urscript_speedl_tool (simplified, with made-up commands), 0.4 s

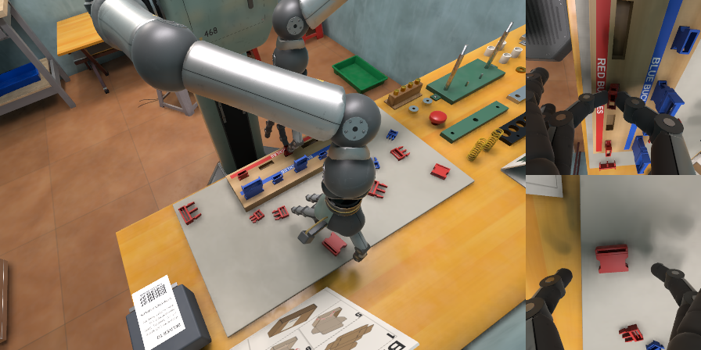R 86 592 255, 1 100 0, -65 0 76, 92, tips 0 -58 146, 23 103 129, 0 51 147, -23 103 129. L -1 585 519, -7 98 -17, 49 -12 -86, 3, tips 0 10 144, 23 -77 145, 0 -11 146, -23 -78 145. Base. Camera 646, -10 80 59, 99 12 0

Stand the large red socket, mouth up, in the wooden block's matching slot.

right: speedl(in_tool([0.001, 0.000, 0.000, 0.00, 0.00, 0.00]), a=5)
right: rq_move(123)
right: set_thumb([0.000, 0.023, -0.001])
right: set_index([0.000, 0.000, 0.000])
right: set_middle([0.000, -0.027, 0.000])
right: set_ring([0.000, 0.000, 0.000])
left: speedl(in_tool([-0.007, 0.009, 0.011, 0.24, 0.15, 0.02]), a=5)
left: rq_move(255)
left: set_thumb([0.000, 0.000, 0.000])
left: set_index([0.000, 0.000, 0.000])
left: set_middle([0.000, 0.000, 0.000])
left: set_ring([0.000, 0.000, 0.000])
set_base([0.000, 0.000, 0.000])
